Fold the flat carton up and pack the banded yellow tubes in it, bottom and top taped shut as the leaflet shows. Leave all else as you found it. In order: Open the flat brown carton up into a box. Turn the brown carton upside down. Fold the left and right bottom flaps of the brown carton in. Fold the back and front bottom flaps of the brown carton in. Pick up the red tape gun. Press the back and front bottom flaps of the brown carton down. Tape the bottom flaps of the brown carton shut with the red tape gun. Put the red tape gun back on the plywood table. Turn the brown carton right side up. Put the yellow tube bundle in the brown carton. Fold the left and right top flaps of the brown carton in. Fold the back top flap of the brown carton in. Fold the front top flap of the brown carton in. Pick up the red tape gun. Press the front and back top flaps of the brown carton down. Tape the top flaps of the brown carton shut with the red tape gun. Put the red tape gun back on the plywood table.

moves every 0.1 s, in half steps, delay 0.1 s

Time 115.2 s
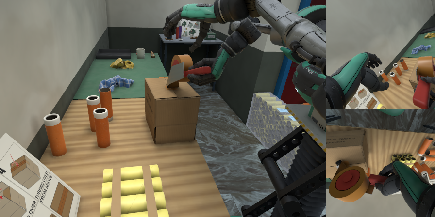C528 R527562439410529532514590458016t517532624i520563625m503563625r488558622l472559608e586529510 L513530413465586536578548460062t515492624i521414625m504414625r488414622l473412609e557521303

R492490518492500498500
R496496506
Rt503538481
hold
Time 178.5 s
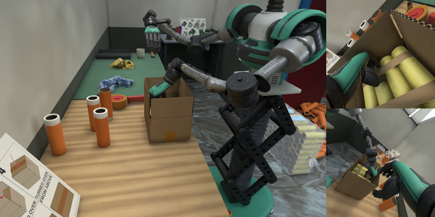C528 R493566531507593463517462409057t515511625i521583626m504583625r487583622l473585609e552569589 L496621481506600496598494518007t516468623i516437624m507455563r490457556l478458551e567569417

Lt499514501i499486502m500501507r500502505l501503503
Lt499515501i500484502m500502508r500501504l501501503
Lt498511500i499484501m500501507r500502506l501501506
Li500485501m500500505r500501505
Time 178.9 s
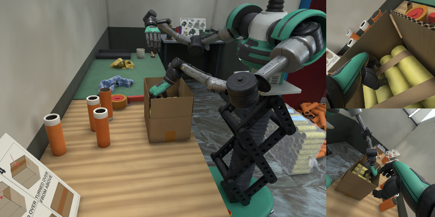C528 R493566531507593463517462409057t515511625i521583626m504583625r487583622l473585609e552569589 L496621481506600497598494518022t516480624i515429625m507457570r490458560l478460554e567569417

Lt499504500i500486500r500501505l500501504
L498502498t500502501i500484500r500500502e496494498
L498496498t501499501i500486500r500500501
L498484498t501491499i500504500
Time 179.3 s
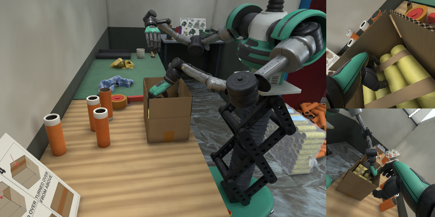C528 R493566531507593463517462409057t515511625i521583626m504583625r487583622l473585609e552569589 L496621481506600496598495518033t514485624i515419625m507457574r490460565l478461559e567569417

L498470500t502478496i502525497m500500498r500500498l501499498
L502450500t502471492i503538492m500500497r500500497
L508430498t499511501i499497500m500500501r500500501l500500501
L512412494t499522504i498481503
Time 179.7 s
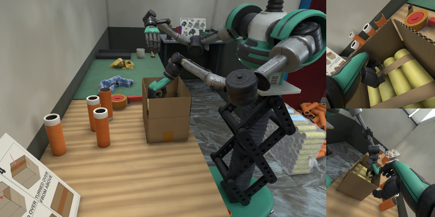C528 R493566531507593463517462409057t515511625i521583626m504583625r487583622l473585609e552569589 L496614481506600497598494518000t516462620i517443621m507457571r490460563l479460557e566567416

L516402492498500500500t499529504i498473504e488462486
R500502498 L516400492498504500500t500504501i500497501e490458482
R500508500 L516406490500510500500t500502500i500499500
R502520500 L514430484502526498500t500501500i500500499
